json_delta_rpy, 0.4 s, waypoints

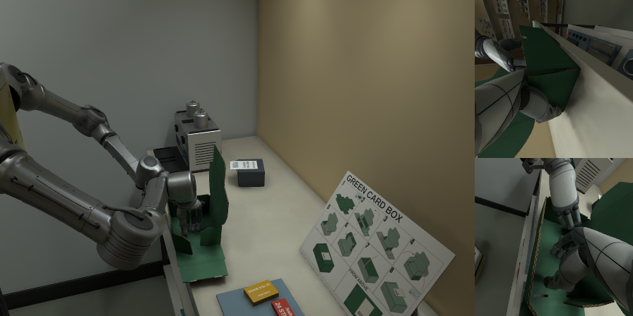R 564 -44 858, -8 -17 -98, 44 88 -19, 51, tips 13 17 134, 25 85 135, 7 85 135, -11 86 131. L 636 109 851, 80 0 -60, 0 100 0, 10, tips 17 -41 134, 24 -68 134, 7 -66 135, -11 -65 131. Base. Camera 377 -1119 1651, 29 85 -43, 95 -32 -1

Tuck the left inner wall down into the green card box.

{"right": {"position": {"x": 2.4, "y": -4.3, "z": 72.9}, "rotation": {"roll": 2.1, "pitch": 0.8, "yaw": -1.5}, "grip": 0.50, "thumb": {"thumb_x": 0.1, "thumb_y": -0.4, "thumb_z": 0.0}, "index": {"index_x": 0.0, "index_y": -0.4, "index_z": 0.4}, "middle": {"middle_x": 0.0, "middle_y": 0.6, "middle_z": 0.2}, "ring": {"ring_x": 0.0, "ring_y": 0.3, "ring_z": 0.0}}, "left": {"position": {"x": 3.4, "y": 0.1, "z": 3.4}, "rotation": {"roll": 0.1, "pitch": -2.1, "yaw": -1.0}, "grip": 0.00, "thumb": {"thumb_x": 0.1, "thumb_y": -7.4, "thumb_z": -2.2}, "index": {"index_x": 0.0, "index_y": 0.4, "index_z": -0.1}, "middle": {"middle_x": -0.3, "middle_y": 2.2, "middle_z": -0.9}, "ring": {"ring_x": 0.0, "ring_y": 1.2, "ring_z": 0.2}}}
